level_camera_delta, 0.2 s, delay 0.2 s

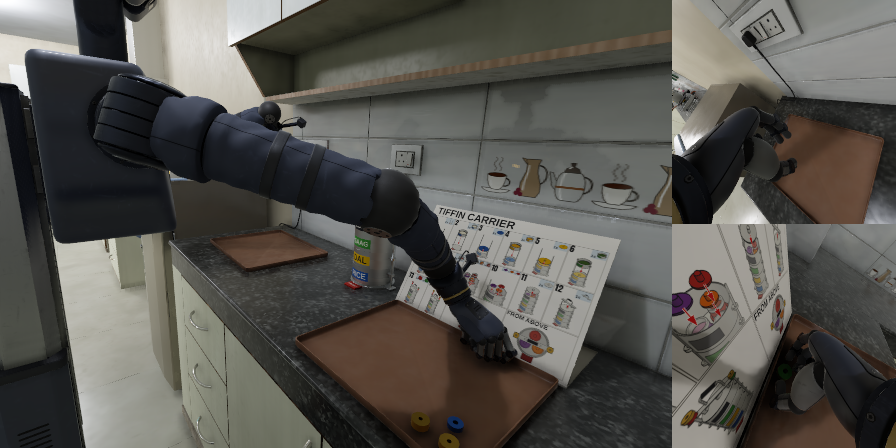R 333 426 634, 16 98 13, 61 0 -79, 20, tips 17 22 106, 17 72 108, 6 44 74, -10 40 66, -21 39 59. L -196 109 1244, 0 100 0, -4 0 -100, 31, tips 14 -23 124, 24 -70 125, 6 -70 125, -10 -40 66, -22 -39 60. Base. Camera 426, 1 23 97, 100 -4 0

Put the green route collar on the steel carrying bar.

R500502500500500500492t500504500i500493500m500500500r500500500l500500500 L500500500500500500499t500500500i500500500m500500500r500500500l500500500 B500500500
